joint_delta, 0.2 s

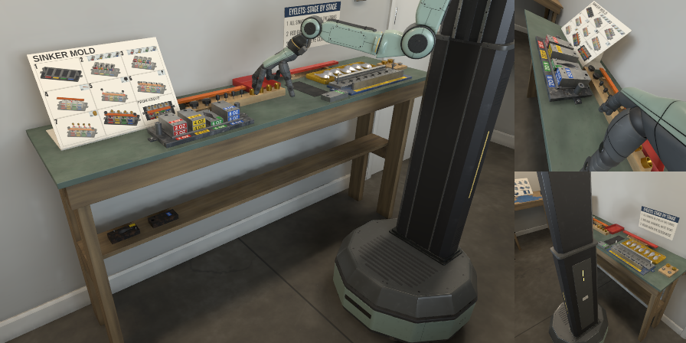R joints 56 4 96 3 -62 -4, 402 -428 938, 1 -1 -100, 61 -79 2, 115, tips 19 -13 148, 31 120 151, 8 126 150, -13 48 80. Torso joints 832. Base. Camera 1306 720 1420, -51 -71 -49, -81 59 -1

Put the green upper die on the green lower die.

R581471529613472315500t500500500i500504499m500501500r500500500
